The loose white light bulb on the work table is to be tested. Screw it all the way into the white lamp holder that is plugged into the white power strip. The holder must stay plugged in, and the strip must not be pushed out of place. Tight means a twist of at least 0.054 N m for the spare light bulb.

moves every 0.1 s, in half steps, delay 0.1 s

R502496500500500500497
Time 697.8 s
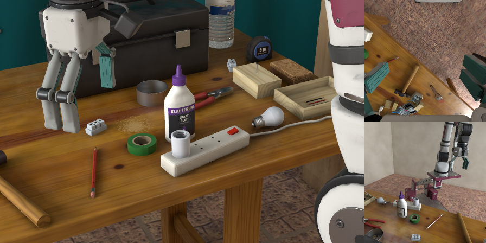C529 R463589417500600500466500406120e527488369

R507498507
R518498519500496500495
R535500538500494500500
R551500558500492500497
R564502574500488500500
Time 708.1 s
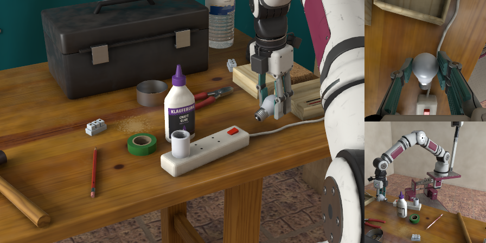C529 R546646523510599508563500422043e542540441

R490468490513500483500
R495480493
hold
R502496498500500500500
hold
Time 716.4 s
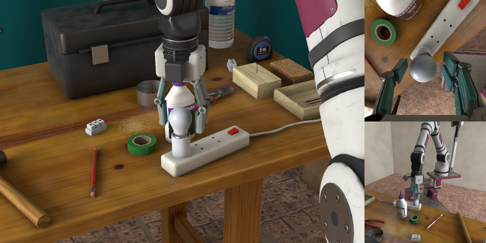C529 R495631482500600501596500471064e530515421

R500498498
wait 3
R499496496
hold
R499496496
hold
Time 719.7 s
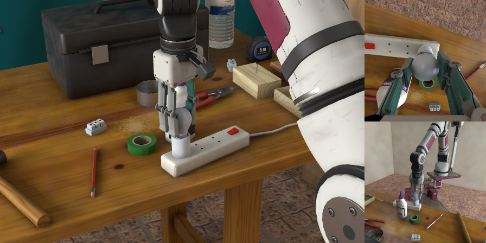C529 R495632482500600500419500441043e511516414

R497504496500610502500
R497504496500610502500
R497504496500608500500
R497504494500610502500
R497504496500610502500
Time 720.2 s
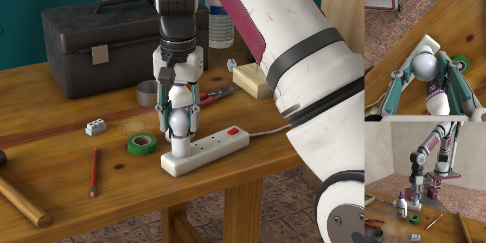C529 R495632482501600500404501529043e500519411

R495504497498608502500
R495504497498610500500
R497504496500610500500
R497504496500608500500e457528485
R497504496500610500500
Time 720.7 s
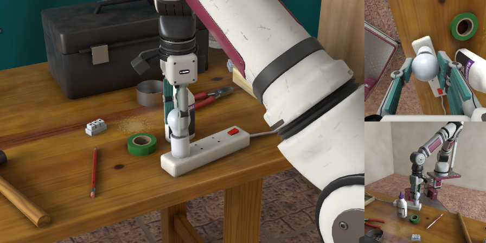C529 R495632482500600500485500599043e491523408

R497504496500608500500
R499504496498608500500
R497504496498610500500
R497504496498610500500
R497504494498610502500
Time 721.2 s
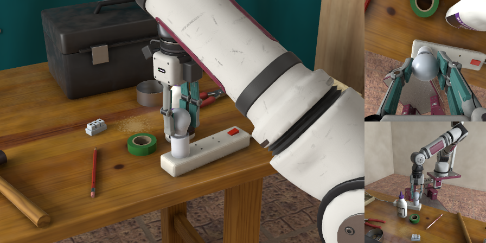C529 R495632482501600501577499564043e482530404

R497504496498606502500
R495504497498586502500e477530498
R497504496498562502500
R497504496498534502500
hold
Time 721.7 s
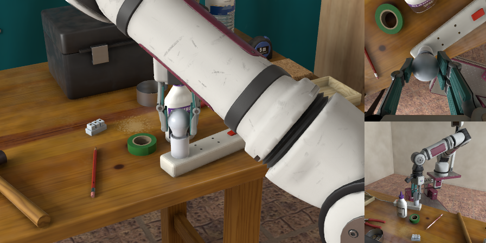C529 R495632482501600500600499492042e475537403

R498502498500502502500
hold
R498502498500500502511
hold
hold
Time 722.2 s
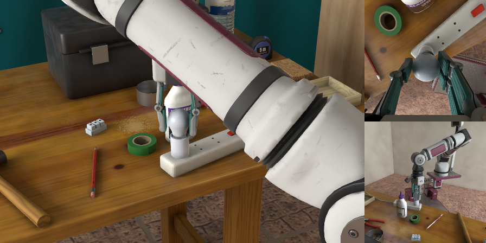C529 R494633482501600500599499490053e475538402

hold
R504496499500496502500
R502496500500470500500
R502496500500442500500
R502496498500418500500
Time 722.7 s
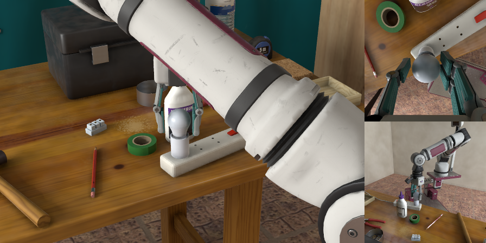C529 R494633482500600500600500499054e476537403

R502494498500400500500e519478505
R502494498500392500500
R502496500500392502500
R502496500500392502500
R502494500502392500500
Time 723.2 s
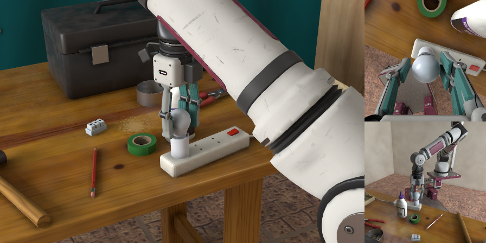C529 R494633482500600500554500584054e482530405

R502494498502390500500
R502494498500390500500
R502494500500392500500
R502494500500394500500
R502494498500392500500
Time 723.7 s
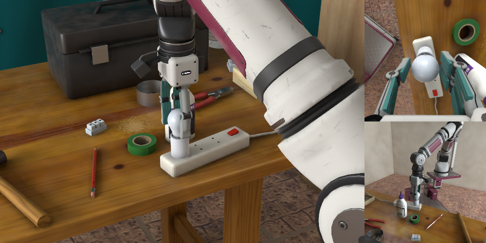C529 R494633482500600500455500589054e492523408

R502496498500390500500
R502496500500392500500
R502496500500396500500e530488511
R502494500500416500500
R502496498500438500500
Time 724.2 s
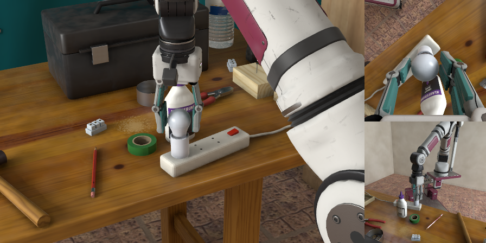C529 R494632482500600500401500511054e501518411

R502496498500462500500
R502496498500478500500
hold
hold
hold
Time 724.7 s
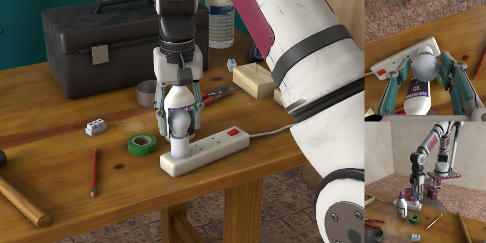C529 R494632482500600500401500484054e504517412

R500496498500500502496
hold
R502496500500500500486
hold
R502496498
hold
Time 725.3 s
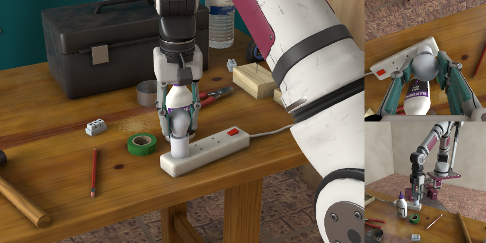C529 R494632482500600500401500484043e504517412

R502498498500510500495
R502502498500524500500
R502504498500548500500
R500504498500578500500
R500504498500596500500
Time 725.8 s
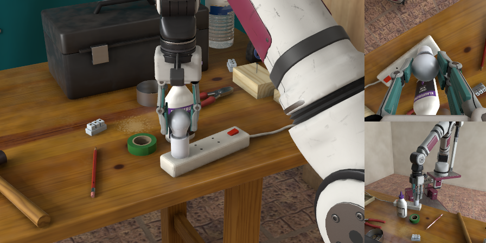C529 R494632482499600500401499511043e503518412

R500504498500602500500
R500506498500600500500
R499506496500602500500
R499506496500602500500e457526487
R499506496498602500500
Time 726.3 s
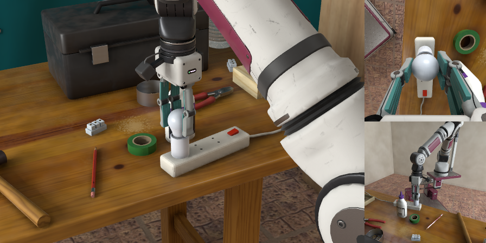C529 R494632482500600501443500582043e494522408

R500506498498602500500
R499506496498600500500
R499506496498602500500
R497506496498602500500
R497506496498602500500
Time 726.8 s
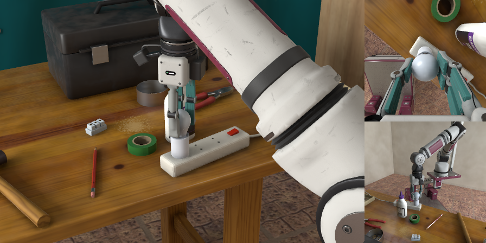C529 R495633482499600501543499590043e485528406

R497506496498602500500
R497506494498600500500
R497506494496600501500e469538495
R497506494496590503500
R497506496498572502500
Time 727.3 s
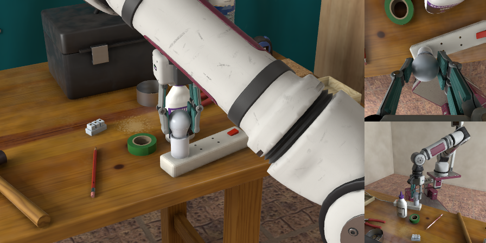C529 R495633482501600501598499519043e477535403

R497506496498548502500
R497506496498522502500
hold
hold
R497506496498502502511
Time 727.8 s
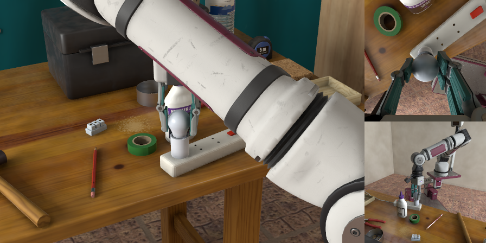C529 R495633482501600500600499491043e475538403

hold
hold
hold
R502492498500500502516
R502482498
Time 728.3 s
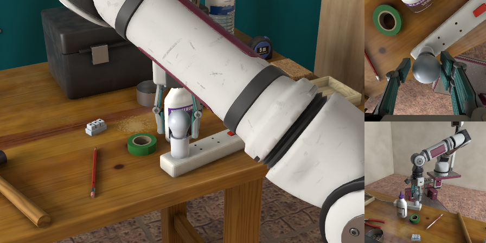C529 R494634482500600500600500490057e475539403

R502466500502498500522
R502442500502494500500
R502422498500490500520
R502406498498486500500
R502400498500486500500e517462483
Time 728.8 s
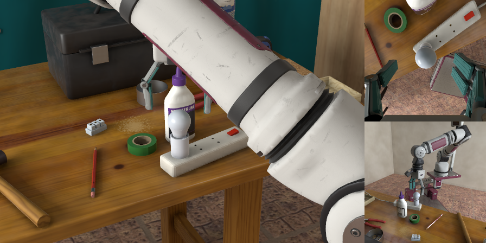C529 R494623482500600501600500494097e477532400

R502420498500488500500
R502446498498492500500
R502472500
R502490498500498500500
hold
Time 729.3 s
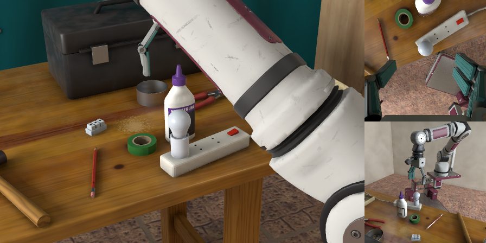C529 R494605482500600500600500504101e481525397

R502496500
hold
hold
hold
hold
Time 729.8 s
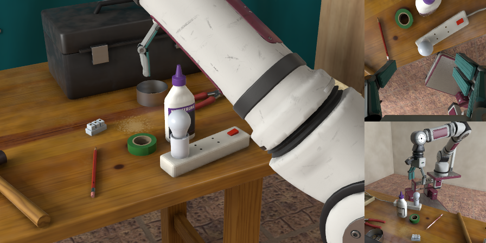C529 R494605482500600500600500504101e481525397

hold
hold
hold
hold
hold
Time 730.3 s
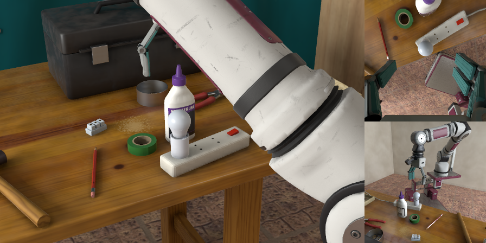C529 R494605482500600500600500504101e481525397

done
